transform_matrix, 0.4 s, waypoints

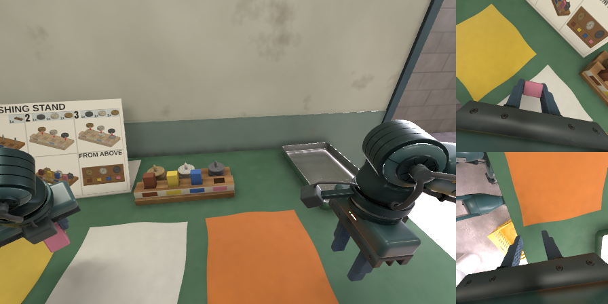R 302 -228 133, 0 -1 -100, 100 0 0, 40. L 418 306 129, 38 31 -87, 62 -78 -1, 32. Base. Head -6 31. Camera 119 -9 467, 85 -9 -52, -10 -99 0
right matrix: 0.000 1.000 0.003 0.302 1.000 0.000 -0.010 -0.228 -0.010 0.003 -1.000 0.133; gripper: 0.040
left matrix: 0.687 0.620 0.379 0.418 0.534 -0.785 0.315 0.306 0.493 -0.014 -0.870 0.129; gripper: 0.032
base: 0.000 0.000 0.000
head: -0.101 0.549

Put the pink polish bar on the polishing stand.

right matrix: 0.000 1.000 0.002 0.302 1.000 0.000 -0.009 -0.228 -0.009 0.002 -1.000 0.133
left matrix: 0.821 0.340 0.458 0.479 0.295 -0.940 0.170 0.164 0.488 -0.005 -0.873 0.127; gripper: 0.026
head: -0.100 0.551
